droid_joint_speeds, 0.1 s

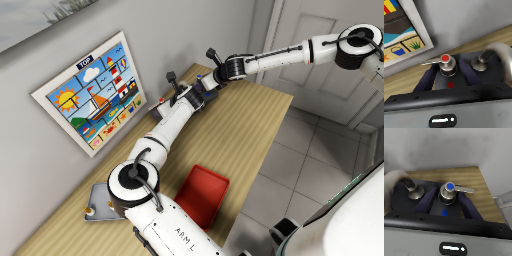R joints 100 13 -122 66 69 -39 -114, 743 -79 52, 70 10 -71, 14 -99 0, 65. L joints 92 17 -105 73 -130 62 80, 716 110 52, 70 10 -71, 14 -99 0, 65. Torso joints 332. Base. Camera 174 281 660, 52 -28 -81, -54 -84 -6

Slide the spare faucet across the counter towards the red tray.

[0.00, 0.00, 0.00, 0.00, 0.00, 0.00, 0.00, 0.80, 0.00, 0.01, 0.00, 0.00, 0.01, 0.00, -0.01, 0.81, 0.000, 0.000, 0.000, 0.00]
